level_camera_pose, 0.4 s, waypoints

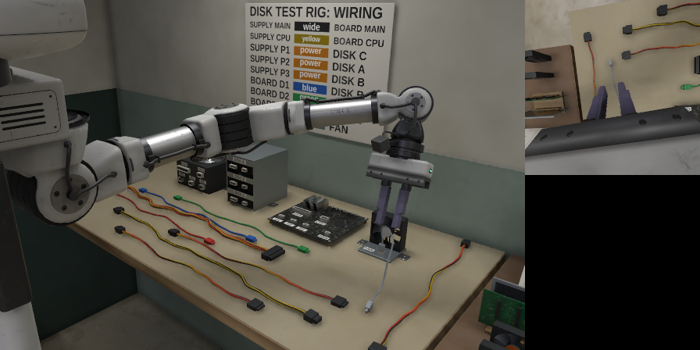R 241 389 819, -22 92 -32, -82 1 58, 21. Base. Camera 549, 0 34 94, 100 0 0
R560597455478592468418501558021 B500500500

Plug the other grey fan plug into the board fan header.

R553626442473587458417501556021
